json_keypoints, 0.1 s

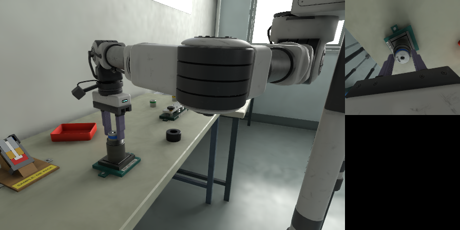R 590 320 107, 0 0 -100, 99 16 0, 47. Base. Camera 74 587 356, 68 -66 -33, -70 -72 1
{"arm": {"points": [590.4, 319.9, 226.6, 556.9, 314.2, 106.7, 623.1, 325.0, 106.5]}, "base": [0.0, 0.0, 0.000]}

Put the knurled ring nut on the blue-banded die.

{"arm": {"points": [590.5, 318.8, 238.1, 542.2, 305.9, 118.3, 638.0, 331.1, 117.9]}, "base": [0.0, -0.1, 0.000]}
